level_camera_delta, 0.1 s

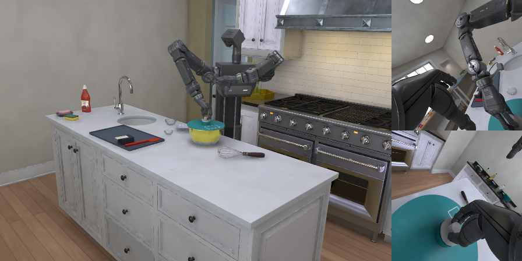R 76 546 2085, 0 100 0, 82 0 -58, 18, tips 12 24 104, 19 53 105, 5 55 105, -9 36 47, -18 35 43. L 150 354 2028, -58 81 7, 81 58 -9, 81, tips 13 11 103, 18 -89 104, 3 -90 105, -10 -89 102, -24 -88 86. Base. Camera 711, 1 29 96, 100 -2 0

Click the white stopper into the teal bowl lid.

R500501500500500500485t501511497i499495499m500493498r500500500l500500500 L500500500t500500500i500500501m500500500r500500500l501501500 B500500500
